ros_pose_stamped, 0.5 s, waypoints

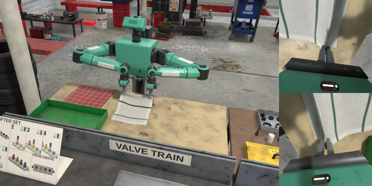R 447 55 92, 5 0 -100, 99 9 5, 9. L 422 262 93, 5 0 -100, -99 -10 -5, 4. Base. Camera 1963 733 1094, -80 -29 -52, -35 94 1
right_pose: {position: {x: 0.4469, y: 0.0549, z: 0.0923}, orientation: {x: 0.673, y: 0.740, z: 0.016, w: 0.018}}
right_gripper: {position: 0.0093}
left_pose: {position: {x: 0.4220, y: 0.2616, z: 0.0928}, orientation: {x: -0.742, y: 0.670, z: -0.019, w: 0.016}}
left_gripper: {position: 0.0045}
base: {forward: 0.0000, left: 0.0000, turn_left: 0.000}

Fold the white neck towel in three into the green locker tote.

right_pose: {position: {x: 0.4835, y: 0.0461, z: 0.2098}, orientation: {x: 0.671, y: 0.738, z: 0.048, w: 0.049}}
right_gripper: {position: 0.0050}
left_pose: {position: {x: 0.4575, y: 0.2522, z: 0.2093}, orientation: {x: -0.738, y: 0.671, z: -0.051, w: 0.052}}
left_gripper: {position: 0.0000}
base: {forward: -0.0002, left: -0.0003, turn_left: 0.000}
